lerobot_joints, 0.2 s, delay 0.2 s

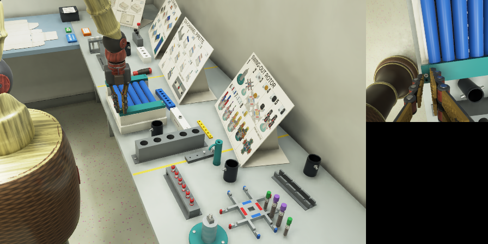R joints -38 15 43 98 0 23 133, 407 292 124, 0 0 -100, 100 -9 0, 13. Torso joints 338. Base. Camera 205 -851 886, 31 75 -59, 93 -36 3
{"j1.pos": -37.7, "j2.pos": 15.0, "j3.pos": 43.3, "j4.pos": 98.3, "j5.pos": 0.1, "j6.pos": 23.1, "j7.pos": 132.5, "grip.pos": 10, "t1.pos": 338.1, "forward.pos": 0.0, "left.pos": 0.0, "turn_left.pos": 0.0}

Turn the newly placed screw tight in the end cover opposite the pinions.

{"j1.pos": -37.6, "j2.pos": 15.7, "j3.pos": 43.1, "j4.pos": 97.4, "j5.pos": -0.1, "j6.pos": 23.6, "j7.pos": 75.3, "grip.pos": 10, "t1.pos": 338.1, "forward.pos": -0.1, "left.pos": 0.1, "turn_left.pos": 0.0}
